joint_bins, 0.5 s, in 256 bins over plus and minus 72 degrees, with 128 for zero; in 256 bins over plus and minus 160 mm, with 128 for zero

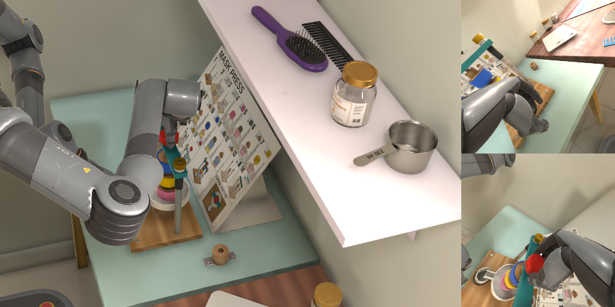R joints 52 60 -62 122 79 -51 -10, 479 -30 258, -1 0 -100, 20 98 0, 35, tips 17 21 124, 26 73 125, 6 71 125, -13 42 56. L joints 25 32 -92 116 -14 -73 80, 307 -60 81, -1 0 -100, -91 42 1, 34, tips 17 -21 124, 26 -72 125, 6 -72 125, -13 -40 66. Torso joints 764. Base. Camera 139 -1202 1350, 29 67 -68, 94 -32 8

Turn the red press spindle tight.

122 128 126 135 95 126 172 53 130 129 128 128 128 128 128 128 128 128 129 128 128 128 128 128 128 128 128 91 128 128 128 128 128 128 128 128 128 128 128 128 128 128 128 128
